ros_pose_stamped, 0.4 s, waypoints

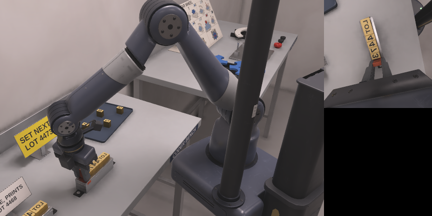R 259 420 58, 9 -20 -98, -92 -39 0, 21. Base. Camera -456 751 740, 65 -56 -51, -63 -77 4
pose: {position: {x: 0.2593, y: 0.4201, z: 0.0583}, orientation: {x: 0.828, y: -0.549, z: 0.093, w: 0.059}}
gripper: {position: 0.0210}
base: {forward: 0.0000, left: 0.0000, turn_left: 0.000}

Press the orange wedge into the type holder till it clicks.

pose: {position: {x: 0.2596, y: 0.4202, z: 0.0588}, orientation: {x: 0.828, y: -0.549, z: 0.093, w: 0.059}}
gripper: {position: 0.0360}
base: {forward: -0.0001, left: 0.0000, turn_left: 0.000}
